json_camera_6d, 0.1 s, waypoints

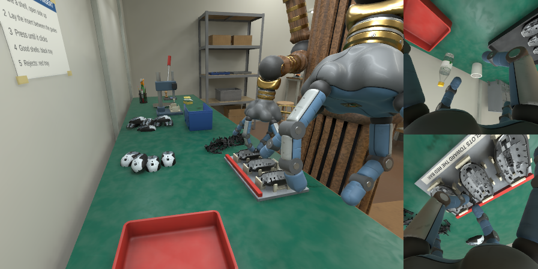R 204 46 744, -10 95 29, -90 4 -44, 16, tips 0 -18 179, 138 0 163, 0 17 179, -139 0 163. L 163 66 257, -30 95 1, 91 29 29, 72, tips 0 46 179, 146 0 158, 0 -46 179, -146 0 158. Camera 401, -1 -94 -35
{"right": {"position": [0.204, 0.046, 0.744], "rotation": [0.427, 0.307, -0.850, -0.898, 0.038, -0.438], "gripper": 0.016, "thumb": [0.000, -0.018, 0.179], "index": [0.138, 0.000, 0.163], "middle": [0.000, 0.017, 0.179], "ring": [-0.139, 0.000, 0.163]}, "left": {"position": [0.163, 0.066, 0.257], "rotation": [-0.275, -0.091, 0.957, 0.914, 0.285, 0.290], "gripper": 0.072, "thumb": [0.000, 0.046, 0.179], "index": [0.146, 0.000, 0.158], "middle": [0.000, -0.046, 0.179], "ring": [-0.146, 0.000, 0.158]}}

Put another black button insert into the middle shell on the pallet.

{"right": {"position": [0.206, 0.050, 0.737], "rotation": [0.357, 0.320, -0.877, -0.931, 0.049, -0.361], "gripper": 0.012, "thumb": [0.000, -0.016, 0.179], "index": [0.138, 0.000, 0.163], "middle": [0.000, 0.015, 0.178], "ring": [-0.140, 0.000, 0.162]}, "left": {"position": [0.163, 0.066, 0.257], "rotation": [-0.275, -0.090, 0.957, 0.914, 0.285, 0.289], "gripper": 0.072, "thumb": [0.000, 0.045, 0.179], "index": [0.145, 0.000, 0.158], "middle": [0.000, -0.046, 0.178], "ring": [-0.146, 0.000, 0.158]}}
